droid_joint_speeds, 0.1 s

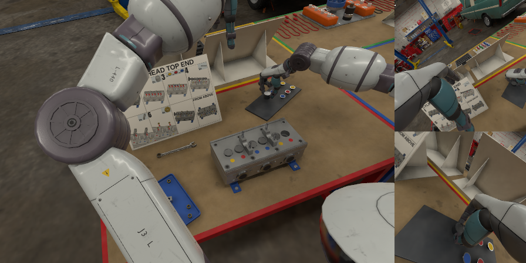R joints 127 51 -93 83 84 -54 14, 912 -300 39, -1 0 -100, 94 35 -1, 14, tips 22 34 154, 23 83 155, 9 54 93. L joints 156 22 -86 79 85 -91 57, 804 -17 438, 0 0 -100, -100 0 0, 119, tips 22 14 152, 30 -130 154, 6 -130 154. Torso joints 323. Base. Camera 169 248 752, 66 -16 -73, -32 -94 -9

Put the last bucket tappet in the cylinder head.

[0.00, 0.00, 0.00, 0.00, 0.00, 0.00, 0.00, 1.00, 0.009, 0.094, -0.018, 0.010, -0.086, -0.018, 0.000, 0.000, -0.030, 0.00, 0.00, 0.00, 0.00, 0.00, 0.00, 0.00, 0.00, 0.000, 0.000, 0.000, 0.000, 0.000, 0.000, 0.000, 0.000, 0.000, 0.000, 0.000, 0.000, 0.00]
